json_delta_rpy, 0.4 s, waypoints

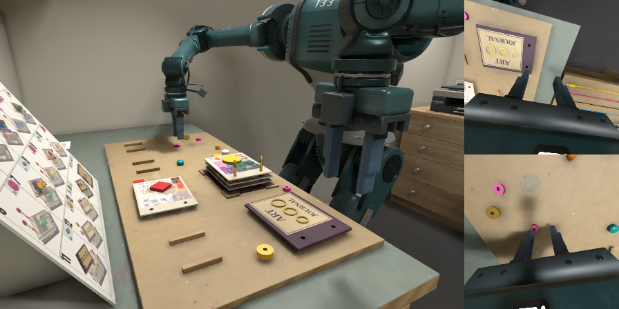R 419 -237 859, 1 0 -100, 0 100 0, 33. L 365 398 943, 0 0 -100, 1 100 0, 48. Base. Camera 664 649 1097, -42 -85 -32, -90 45 -1

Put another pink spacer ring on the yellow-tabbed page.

{"right": {"position": {"x": 3.1, "y": -19.1, "z": -3.2}, "rotation": {"roll": -0.3, "pitch": 0.1, "yaw": -0.5}}, "left": {"position": {"x": 0.6, "y": 0.8, "z": -0.3}, "rotation": {"roll": 0.4, "pitch": 0.1, "yaw": -0.5}}, "base": {"forward": -0.6, "left": -0.3, "turn_left": 0.0}}
